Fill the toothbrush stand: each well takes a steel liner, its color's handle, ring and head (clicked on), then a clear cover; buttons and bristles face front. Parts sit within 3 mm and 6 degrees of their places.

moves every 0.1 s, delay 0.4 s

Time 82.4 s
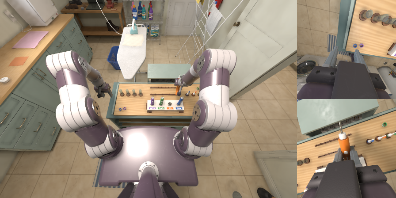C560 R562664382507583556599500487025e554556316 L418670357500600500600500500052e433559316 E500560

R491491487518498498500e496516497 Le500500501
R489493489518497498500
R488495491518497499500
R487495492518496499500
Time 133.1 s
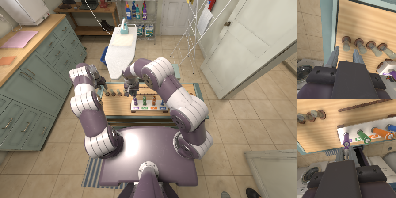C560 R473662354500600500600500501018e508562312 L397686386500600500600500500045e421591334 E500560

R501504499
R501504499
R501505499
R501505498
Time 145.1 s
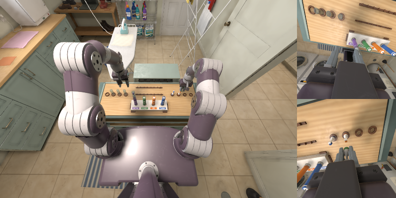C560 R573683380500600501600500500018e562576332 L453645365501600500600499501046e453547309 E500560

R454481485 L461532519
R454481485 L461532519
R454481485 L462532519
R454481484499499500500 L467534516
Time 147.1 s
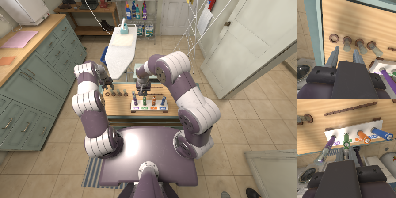C560 R492661355500600500600500501018e519556311 L411686386500600500600500500046e429586335 E500560

R503499499 L503498499
hold
hold
hold
R501500499
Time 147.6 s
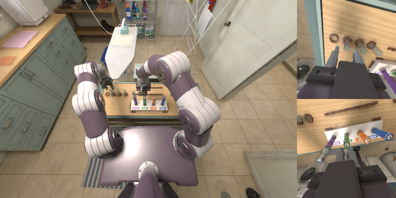C560 R493661355500600500600500501018e519556311 L411686386500600500600500500046e429586335 E500560

R501501498
R501503498 L501499499
R501504498
R500504498
R500504498
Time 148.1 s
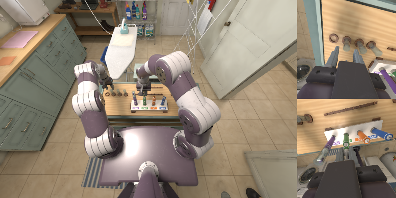C560 R493661355500600500600500501018e519556312 L412686386500600500600500500046e430586335 E500560

R501505499
R501505499
R501504499
R501504499
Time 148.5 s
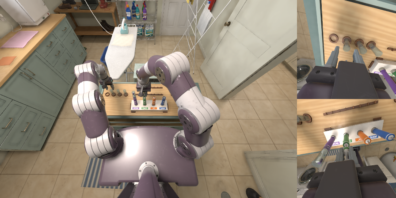C560 R493663354500600500600500501018e519557312 L411686386500600500600500500046e430586335 E500560

R501504499
R502505499
R502506499
R501507499
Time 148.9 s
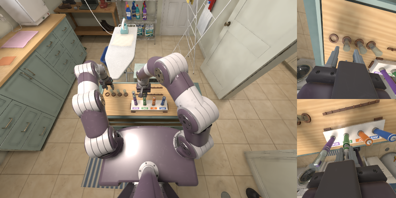C560 R493665354500600500600500501018e518558313 L412686386500600500600500500046e430586335 E500560

R501506498
R502507498
R502508498
R502509498
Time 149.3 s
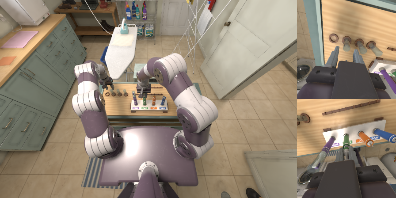C560 R493667355500600500600500501018e518560314 L412686386500600500600500500046e430586335 E500560

R502509499
hold
hold
R502503497 L501505499
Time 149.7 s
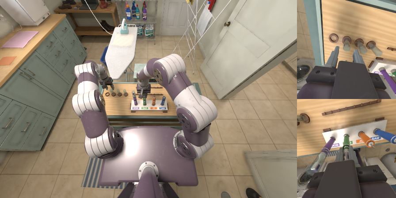C560 R493669355500600500600500501018e517561315 L411686387500600500600500500046e429586336 E500560

R502501498 L501512500
L501521500
R501501499500500500521 L501526499
R501501498 L501522499
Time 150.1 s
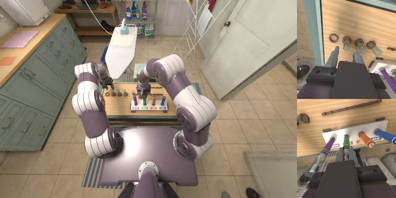C560 R492670355500600500600500501018e517561315 L411686387500600500600500500046e430586336 E500560

L501515499501500500474
L501507498
L501502498
hold
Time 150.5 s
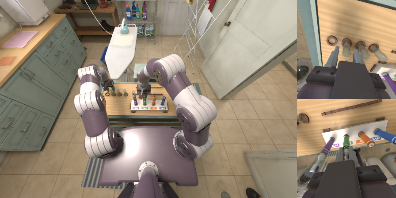C560 R493670355500600500600500501030e517561315 L412695387500600499600500500046e429593337 E500560

hold
L501500499499500500494
hold
hold
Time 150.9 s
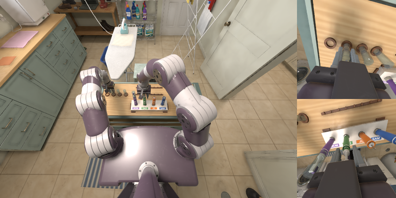C560 R493670354500600500600500501039e517561315 L411699387500600500600500500025e429596337 E500560

hold
R501491499 L501492498
R501482499 L502482498
R501472498 L506470497
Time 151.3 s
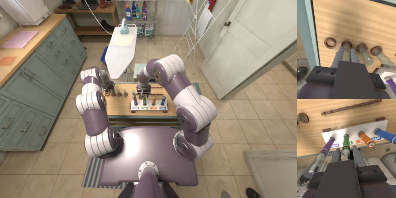C560 R493670355500600500600500501039e517561315 L411700387500600500600500500025e429597337 E500560

R502464498 L512462495
R504459499 L516458493
R507461501 L518459492
R519471506 L526462489
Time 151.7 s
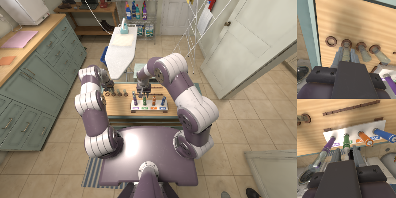C560 R493665354500600500600500501039e518559313 L412695386500600500600500500025e429593336 E500560

R533483511 L535464486
R543495515 L539465484
R547506516 L541466483
R547514516 L541466483
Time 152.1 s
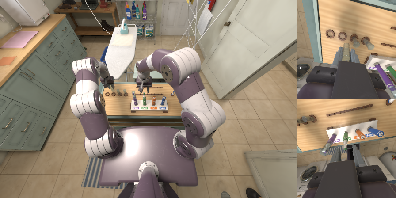C560 R495648355500600501600500501039e522550307 L419677384500600500600500500025e433578333 E500560

R545519516 L541467483
R544522515 L541467483
R545522515 L540467483
R546522515 L540467483
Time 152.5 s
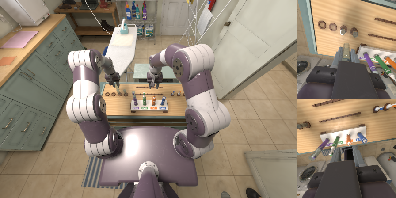C560 R513648362499600500600501501039e530548309 L436663377499600500600501500025e443563325 E500560

R545522515 L541467483
R545523515 L543468482
R544522515 L543472482
R544522515 L546481481
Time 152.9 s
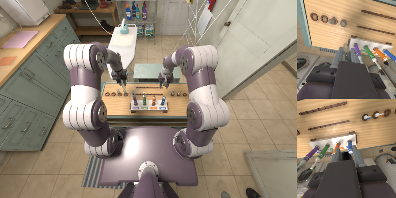C560 R532657369499600499600501501039e539553317 L453649370500600500600500500025e452551315 E500560

R544522516 L547491480
R545523516 L544498481
R543524515 L538502484500500499500
R536529512 L525508489
